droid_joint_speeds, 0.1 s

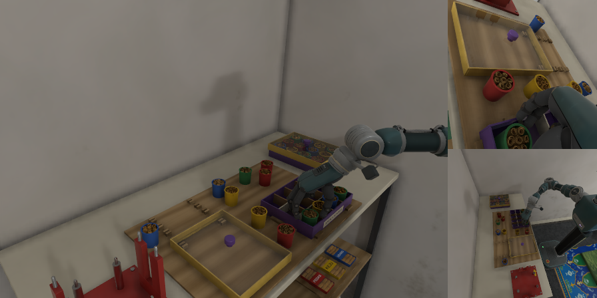R joints 39 70 -51 123 69 -53 3, 455 -184 911, 0 0 -100, 71 71 0, 52, tips 15 14 124, 23 82 126, 6 80 126, -10 40 61, -21 39 54. Torso joints 707. Base. Camera 138 457 1412, 64 -64 -43, -70 -71 2

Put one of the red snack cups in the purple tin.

[0.28, -0.03, 0.04, 0.13, 0.13, -0.27, 0.15, 0.46, 0.000, 0.000, 0.000, -0.006, -0.017, 0.000, 0.000, 0.000, 0.000, 0.001, 0.001, 0.011, 0.000, 0.000, 0.000, -0.002, 0.000, 0.000, 0.00]
